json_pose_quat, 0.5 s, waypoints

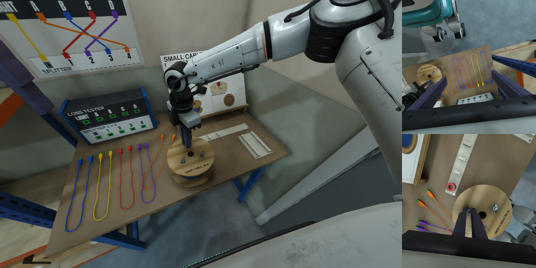R 489 -62 116, 0 0 -100, -94 -35 0, 13. L 379 231 405, 0 0 -100, 0 100 0, 128. Base. Camera 147 -22 518, 67 -19 -72, -28 -96 0
{"right": {"position": [0.489, -0.062, 0.116], "rotation": [0.000, -0.823, 0.568, 0.002], "gripper": 0.013}, "left": {"position": [0.379, 0.231, 0.405], "rotation": [0.000, 0.000, 1.000, 0.000], "gripper": 0.128}, "base": [0.000, 0.000, 0.000]}

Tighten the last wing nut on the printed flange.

{"right": {"position": [0.490, -0.062, 0.115], "rotation": [0.000, -0.768, 0.641, 0.001], "gripper": 0.034}, "left": {"position": [0.380, 0.231, 0.405]}}
